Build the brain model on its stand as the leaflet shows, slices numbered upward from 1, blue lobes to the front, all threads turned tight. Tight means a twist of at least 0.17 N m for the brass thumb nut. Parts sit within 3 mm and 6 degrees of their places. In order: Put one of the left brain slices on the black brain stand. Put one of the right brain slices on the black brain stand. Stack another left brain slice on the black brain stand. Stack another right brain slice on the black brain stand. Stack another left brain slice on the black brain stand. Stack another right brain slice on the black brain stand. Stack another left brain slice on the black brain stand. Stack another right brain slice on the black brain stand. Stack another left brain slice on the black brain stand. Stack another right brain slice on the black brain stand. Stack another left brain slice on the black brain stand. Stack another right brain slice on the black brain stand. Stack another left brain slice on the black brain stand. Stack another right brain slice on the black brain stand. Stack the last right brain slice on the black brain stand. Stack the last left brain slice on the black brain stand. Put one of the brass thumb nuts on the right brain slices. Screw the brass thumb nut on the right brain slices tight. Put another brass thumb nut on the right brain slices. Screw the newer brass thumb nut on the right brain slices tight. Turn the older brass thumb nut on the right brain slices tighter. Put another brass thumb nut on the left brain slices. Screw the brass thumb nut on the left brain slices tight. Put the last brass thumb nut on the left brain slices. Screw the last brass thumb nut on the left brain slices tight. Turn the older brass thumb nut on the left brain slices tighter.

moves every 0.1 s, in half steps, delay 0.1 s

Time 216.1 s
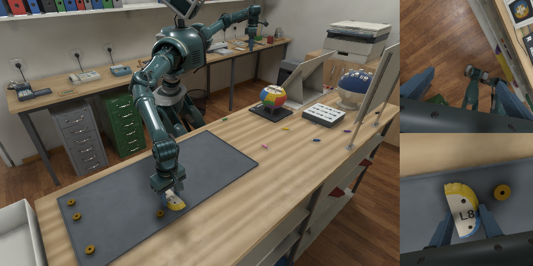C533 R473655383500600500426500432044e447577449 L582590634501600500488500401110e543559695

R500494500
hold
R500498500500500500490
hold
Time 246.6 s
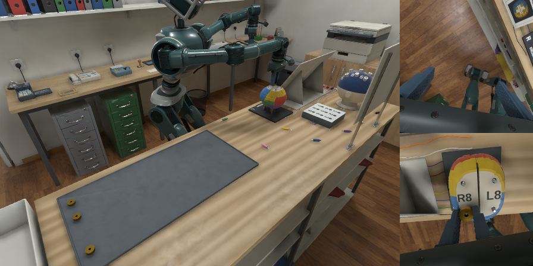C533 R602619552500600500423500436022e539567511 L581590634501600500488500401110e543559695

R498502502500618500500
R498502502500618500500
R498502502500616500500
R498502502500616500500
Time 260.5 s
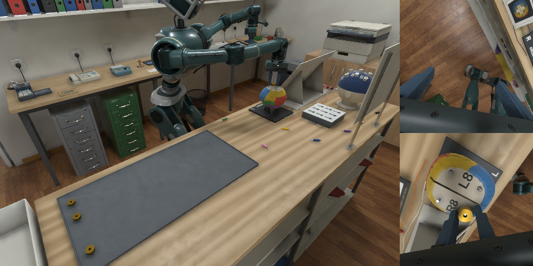C533 R602619552500600500400500507029e539567511 L581590634501600500488500401110e543559695

R500500500500392500500
R500500500500392502500
R500500500500392500500
R500500500500392500500
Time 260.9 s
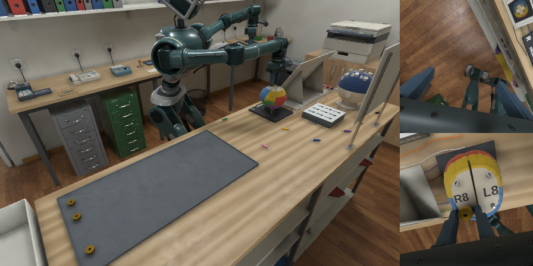C533 R602619552500600500427500431029e539567511 L581590634501600500488500401110e543559695

R500500498500392500500
R500500500500394500500
R502500500500392500500
R500500500500392500500
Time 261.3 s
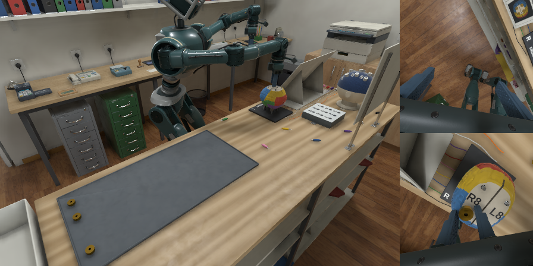C533 R602619552500600500501500400029e539568511 L581590634501600500488500401110e543559695

R500500500500392500500
R500500500500392500500
R500500500500400500500
R500500500500438500500
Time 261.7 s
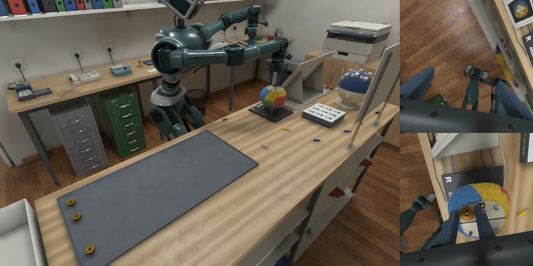C533 R602619552500600500574500433029e539568511 L581590634501600500488500401110e543559695

hold
R500500500500498500500
hold
R500500500500508500484
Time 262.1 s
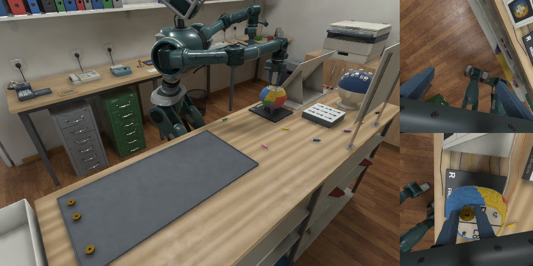C533 R602619552500600500585500447029e539568511 L581590634501600500488500401110e543559695

R500500500500550500500
R500500500500594500500
R498500502500612500500
R498500502500614500500
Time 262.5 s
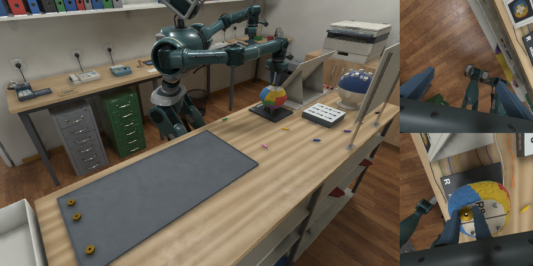C533 R602619551500600500551500414022e539568511 L581590634501600500488500401110e543559695

R498500502500616500500
R498500500500616500500
R498500500500616500500
R498500500500608500500
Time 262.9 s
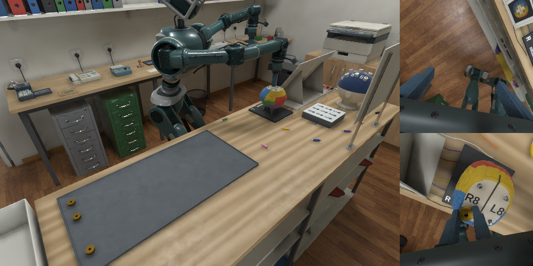C533 R602619552500600500466500406022e539567511 L581590634501600500488500401110e543559695

R498500500500566500500
R498500500500524500500
hold
hold
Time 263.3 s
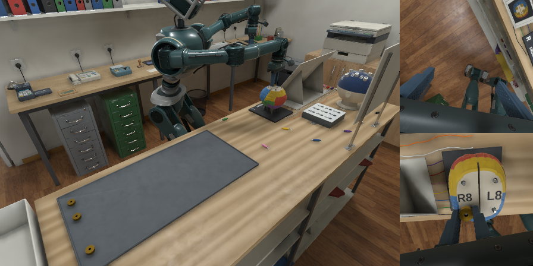C533 R602619552500600500431500427022e539567511 L581590634501600500488500401110e543559695

R500500500
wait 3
R500500500500500500514
hold
hold
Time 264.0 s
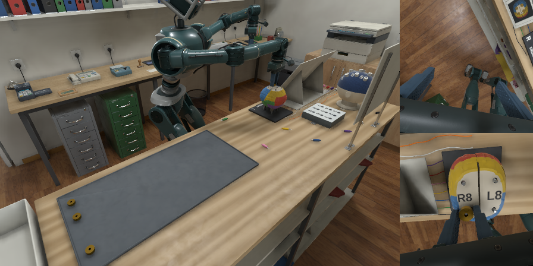C533 R602619552500600500431500427030e539567511 L581590634501600500488500401110e543559695

hold
R500498500
R498482498
R494462496
R471462477
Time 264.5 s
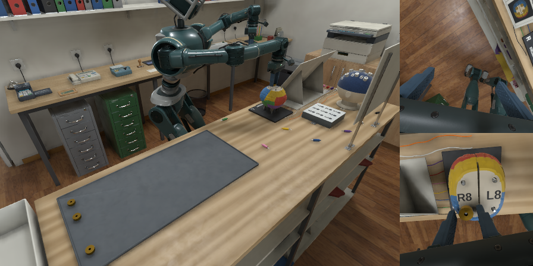C533 R602618552500600500431500427036e539566511 L581590634501600500488500401110e543559695

R441476452
R422492430500498500500
R412502418500494502500
R410510412500492502500
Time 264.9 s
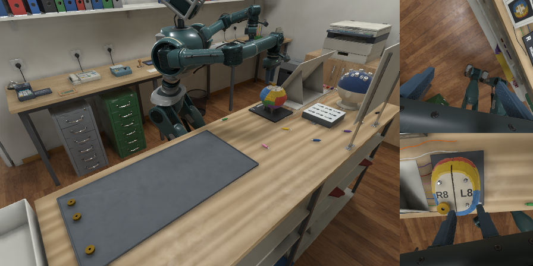C533 R591612542501600500432501427036e533563494 L581590634501600500488500401110e543559695

R412516408500492502500
R414520406500490502500
R414522406500490502500
R414520406500490502500
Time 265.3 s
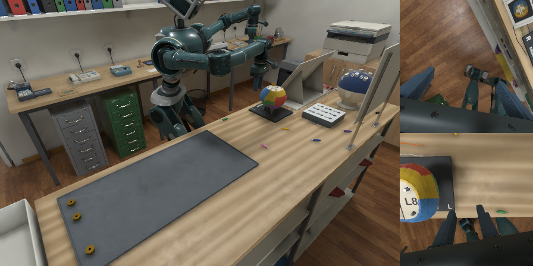C533 R571615523501600500437501423036e517565470 L581590634500600500488500401110e543559695

R416520406500490502500
R416520406500490502500
R416520406500488502500
R414520408500488502500
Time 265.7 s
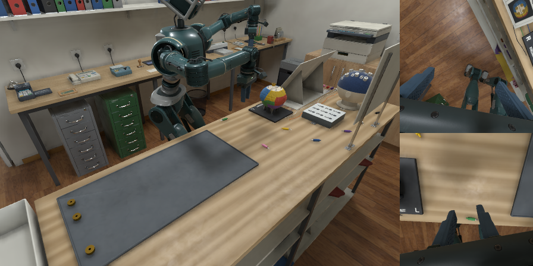C533 R552619502501600500442501418036e494569454 L581590634500600500488500401110e543559695

R412520410500490502500
R412520410498490502500
R412518412498490502500
R410518416500490502500
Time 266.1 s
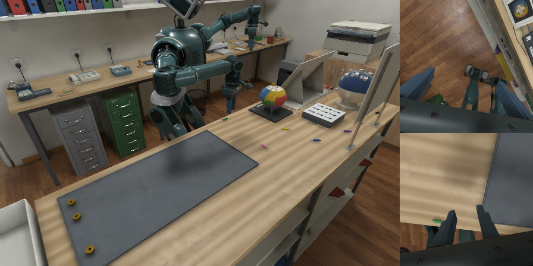C533 R533624482500600500450500414036e466572447 L581590634501600500488500401110e543559695

R408518418500490500500
R406518420500490500500
R404518422500490502500e387506539 Le500500500
R402518423498490502500e395508547
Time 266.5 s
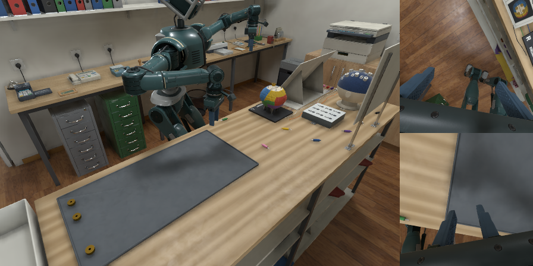C533 R512628464501600501456501410036e438573451 L581590634501600500488500401110e543559695

R402518425498490500500e405504550
R398520429500490500500e415504556
R396520431500490502500e423502556
R396518433498490502500e437500554
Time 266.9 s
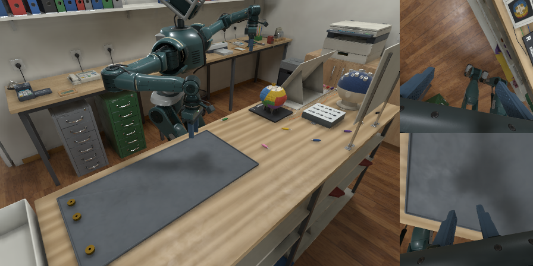C533 R490632447500600500463501407036e416575463 L581590634501600500488500401110e543559695

R396518435498488502500e445500551
R396518437500488500500e457498545
R394518437500490500500e467500539
R392518435500490500500e473500533
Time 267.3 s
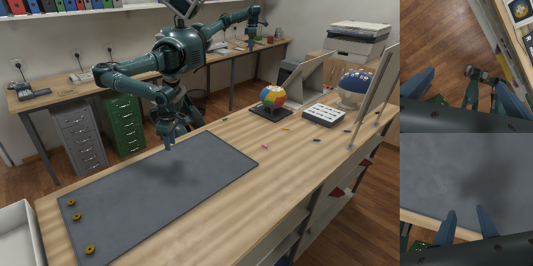C533 R466637433500600500471500404036e404574474 L581590634501600500488500401110e543559695

R392518435498490502500e481502527
R394518437498490502500e490504512
R396518437500490500500e496504506
R402518443500490500500e502512498
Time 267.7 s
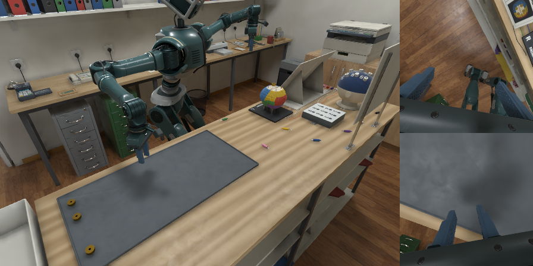C533 R442641419500600500478500402036e400575480 L581590634501600500488500401110e543559695

R415518450498492502500
R439522462498494502500
R463524475
R484516486500496500500
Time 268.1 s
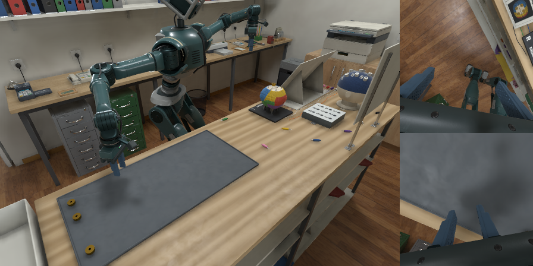C533 R423645408500600500484500401036e401577478 L581590634501600500488500401110e543559695

hold
hold
hold
hold
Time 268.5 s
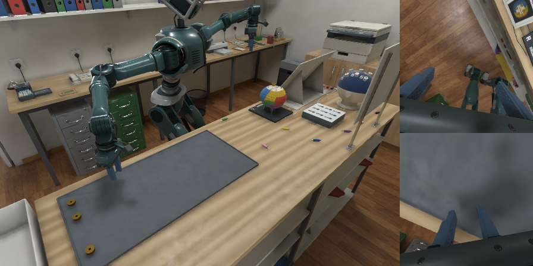C533 R421647406500600500486500401036e402578477 L581590634501600500488500401110e543559695

B499499500
B496495500
B492488500
B488482500
